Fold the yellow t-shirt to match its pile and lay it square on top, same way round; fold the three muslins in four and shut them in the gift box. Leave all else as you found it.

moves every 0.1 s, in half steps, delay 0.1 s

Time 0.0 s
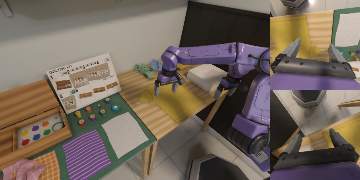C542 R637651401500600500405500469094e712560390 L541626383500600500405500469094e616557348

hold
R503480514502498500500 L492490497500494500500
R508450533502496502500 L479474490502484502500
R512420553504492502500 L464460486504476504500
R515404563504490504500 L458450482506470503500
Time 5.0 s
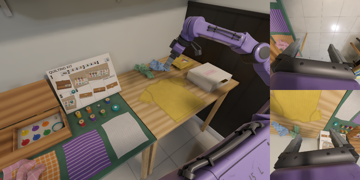C542 R542598407467593517455500411094e637576395 L499598235479597490543500410094e584561279

B500500557
L500498504 B500500548
B500500537
R500500504 L498498504 B500500525
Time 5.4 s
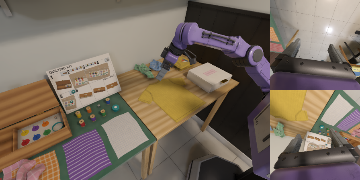C542 R531598388465593512468500405094e629576390 L513598211480597487555500417094e589561269

L498500504 B500500513
R503500506 L497500506 B505500504
B516500500
B532500499
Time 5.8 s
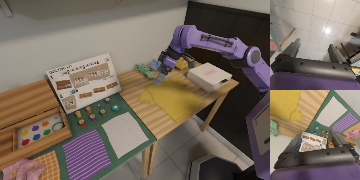C542 R528597381464593510473500404094e625576389 L518598204481597486559500419094e591561265

B547500499
B557500499
B560500499
B557500499
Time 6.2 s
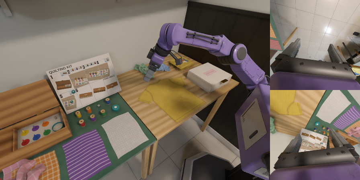C542 R510598390464593510473500404094e605576398 L499598213481597486559500419094e570561275

B549500499
B536500500
B519500500
B505500496
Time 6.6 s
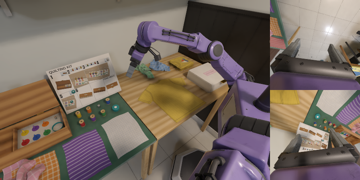C542 R494598398465593510472500404094e592576404 L482598221481597485559499419094e557561281

B499500485
B499500470
R501500506 L499498506 B500500454
R495506511 B500500441
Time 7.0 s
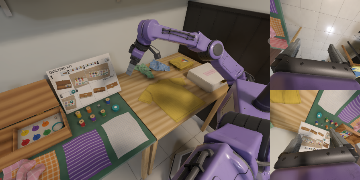C542 R497597404465593512468500405094e596576408 L477598228480597487555500416094e552561287

R499502508 L495500509 B500500432
R504498504 B500500425
B500500421
B500500419
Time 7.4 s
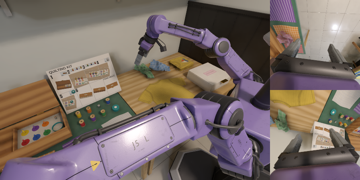C542 R510598428467593518452500412094e607575413 L461598257478597490540500408094e546561300

B500500421
R500500502 L500500502 B500500426
L502498500 B500500433
R502498498 L502498498 B500500443
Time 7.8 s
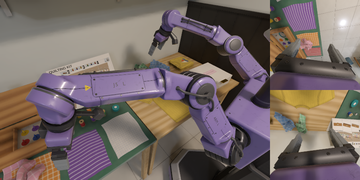C542 R534598454472593524434500425094e625575418 L448598298477597495519499402094e541561321

B500500455
R498500496 L500500496 B500500470
B500500485
R495498494 L499500492
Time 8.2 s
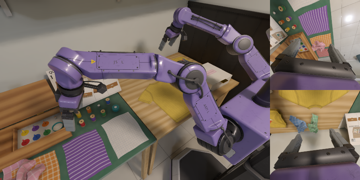C542 R551598466475593528425500434094e637575419 L446598324476597498506499400094e540561334

hold
hold
hold
hold
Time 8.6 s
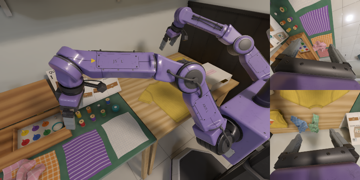C542 R552597466476593528424500435094e637576419 L445598324476597499505500400094e540561334

hold
hold
hold
hold
Re501506510
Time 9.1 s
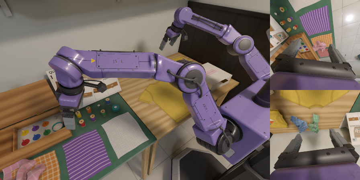C542 R552598466476593528424500435094e637576419 L445598324476597499505500400094e540561334

Re502512516
hold
R501508492500500500460e511508523 L507506511500504500460
R503522468498502498460e526494521 L526522535500512498460
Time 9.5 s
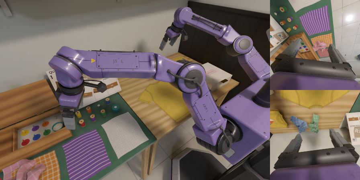C542 R552598466476593528424500435094e637577420 L445598324476597498505500400091e540561334

R506540441493502495460 L547538561498520496460
R510550423491504495481 L561550582497526494500
R511556416491504493500 L568554589495528492500
R511556414491504493500 L566556590497528492500
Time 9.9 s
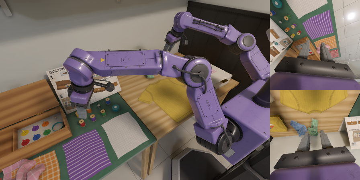C542 R552603458478594526423500436036e642575423 L452604333478598500495499400036e546560339

R509558413491504493500 L566558590497528492500e557500548
R509556413491504493500 L566558590497530492500
R509558413489504493500e512490499 L568556591497530494500
R509558415489504493500e508492497 L568556591497530492500
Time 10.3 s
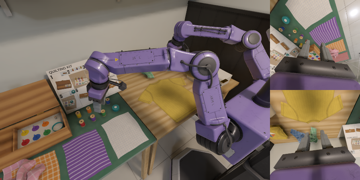C542 R554612444482596522422500437036e646572422 L462613348482598501479497402036e555559347

R509558413489502493500e504494496 L568556589497528492500
R509558413491502493500e501494492 L566558590497528492500
R509556413491502493500 L566558588497530492500
R509556413491504493500 L566556590497530494500
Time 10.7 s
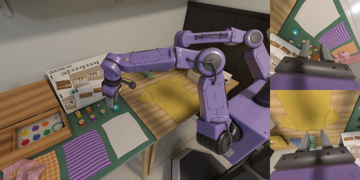C542 R555623429486598517421500439036e646570421 L474623364486599502462496408036e565561354

R509556415491504495500 L566556590497530494500e534506514
R509558415491504495500 L566556590497528494500e526500503
R509558415491504495500 L566556588497528492500e513490487
R509556413489504493500 L566556588497528492500e504488481
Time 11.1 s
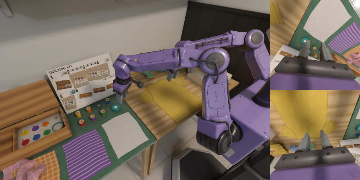C542 R556632415490599513419499441036e645569419 L484632378489599502448496415036e570561355

R509556413489504493500 L566556590497530492500e494488481
R507556413489504493500 L568556589497530492500e493496493
R509558413491504493500 L568554589499530492500e487498495
R509558415491502493500e471514489 L568554589499530494500e487506505
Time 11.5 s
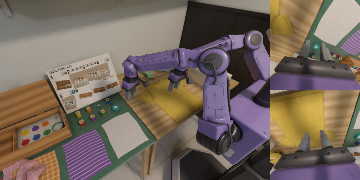C542 R557639403493599509418499442036e642570416 L493640390493600501436497423036e569560354

R509558415491502493500e469518491 L566556590499530494500e479508506
R507556415491504493500e469520489 L566556590497530494500e480514516
R507556415491504495500 L566556590497528492500e476518521
R507556413491504495500 L566556590497528492500e473522525
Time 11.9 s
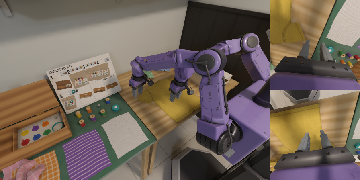C542 R559648390497600504417500444036e638572414 L504649404497600501424498435036e567561355

R508550423491502495500 L559550580499526494500e477524527
R506534447 L542534554500518496500
hold
hold
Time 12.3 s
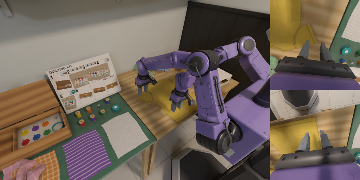C542 R560656379500600500417500445036e633574411 L512656416500600500416500445036e563565359

hold
R500500498
R500502498 L498502500
R504520496 L498520502
R507544491 L496544502
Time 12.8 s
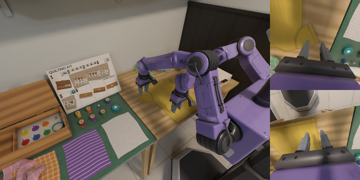C542 R560656378500600500417500445036e632574411 L513656416500600500416500445036e563565359

R509568489e482520502 L496568504
R511580489e477534514 L494578505
R511582487e474540517 L494584505
R511580487e475538513 L494582505
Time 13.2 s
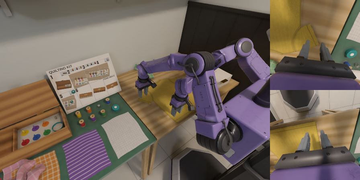C542 R561665377500600500417500445036e630577411 L512664417500600500416500445036e561568362

R509566489e479532506 L496566504
R505548491e485526508 L498548502
R504532496e489524511 L500530500
R502522498e492522515 L502522500
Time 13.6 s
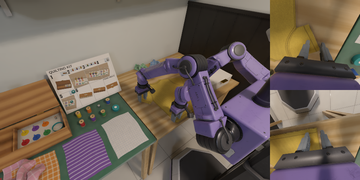C542 R562676375500600500417500445036e626583413 L511677417500600500416500445036e558574367

R502516500e495518513 L502514500
hold
L500510500
hold
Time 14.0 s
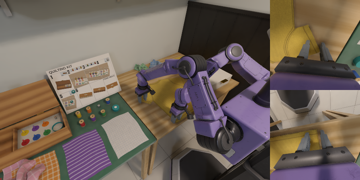C542 R562678375500600500417500445036e626585414 L511678417500600501416500445036e558574367

hold
R500510500
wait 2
R504506504498502500494 L504508502498500500494
R507504505 L506504503
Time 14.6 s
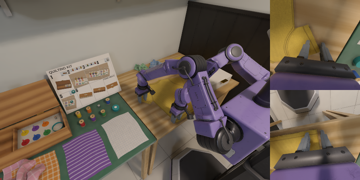C542 R562678375500600501417500445034e626585414 L511678417500600501416500445036e558574367

R509504507498502500494 L509504505498500500494
R509504507500500500500 L511504507
R507504505500500500494 L509504505500500498494
hold
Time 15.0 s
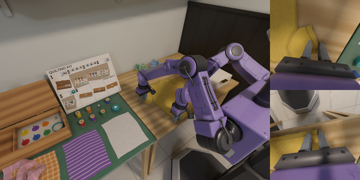C542 R564678375500600500416500445019e627585415 L513678418499600500416500445018e559574367

R502504504500500500494 L502504502500500498494
L502504502
R500504502500500500496 L500504502500500500496
hold
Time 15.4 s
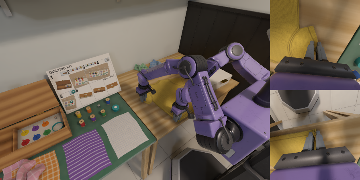C542 R564678376500600500416500445007e627584415 L513678418500600500416500445007e559574367

R500504500500500500497 L500504500500500500497
hold
hold
hold
R500504500500500500497 L500504500498500500497e489498495
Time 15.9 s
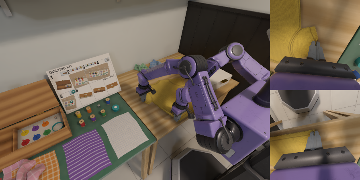C542 R564678376500600500416500445003e627584415 L513678418500600500416500445003e559574367

Le466494482
Le442492468
R498504500500500500504 L500506500500500500504e427492458
Le420498452
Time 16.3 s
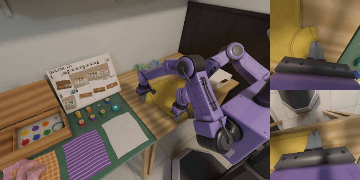C542 R564678376500600500416500445003e627584415 L513678418500600500416500445003e555573365

Le418504452
Le418512450
Le418520452
Le418526450
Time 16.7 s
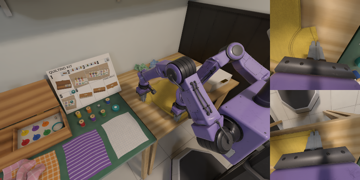C542 R564678376500600500416500445003e627584415 L513678418500600500416500445003e543573358

Le418534452
Le418542452
Le423550454
Le425560454
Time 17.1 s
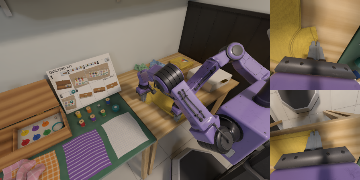C542 R564678376500600500416500445003e627584415 L513678418500600500416500445003e530577350

Le429566457
Le431574459
Le438578462
Le444582466
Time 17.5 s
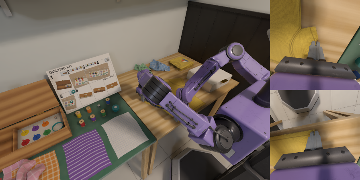C542 R564678376500600500416500445003e627584415 L514678418500600500416500445003e519586343

Le450586469
Le457590472
Le463592478
R500504502498500500500 L498502500e472586481
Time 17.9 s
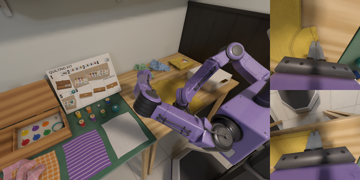C542 R564678376500600500416500445003e627584415 L514678419500600500416500446003e511599338

R500494502496500504500 L500478502496500504500e487548495
R502482504493500511500 L505448506493500511500e503502510
R507472505490500515500 L515420512490500515500e517468528
R511468507488500517500 L530410521488500517500e526452539
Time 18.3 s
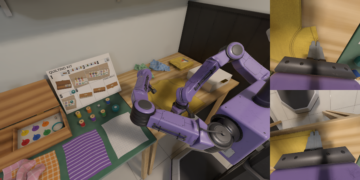C542 R564677376498600499416498445003e628584416 L513675419499600499416498445003e508608336

R515470508488500517500 L545414527488500519500
R515472510488500517500 L554422536488500519500
R517476512488500517500 L565434541488500519500
R522480514488500517500 L574444548488500517500
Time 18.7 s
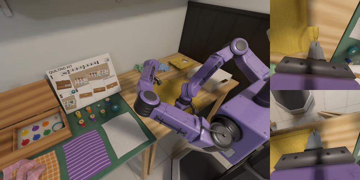C542 R566672377489599493417487446003e635581422 L519662422489599493417487446003e513600344

R526484515488500517500 L582458552488500517500e569464583
R528488517488500517500 L587470557490500517500e578474586
R528492517490500517500 L589486557490500517500e582486588
R526498517490500517500 L589500559490500519500e590496589
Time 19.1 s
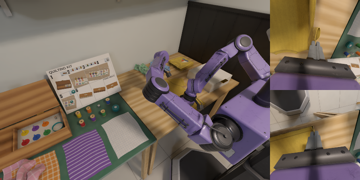C542 R570669380478596485419474447003e646579430 L533654431478597486419474447003e527593360

R526502517490500517500 L589514557490500519500
R526506517488500517500e552514539 L586526555490500519500
R524510516488500517500e550516539 L580540550490500517500
R522514514488500517500 L571552547488500517500
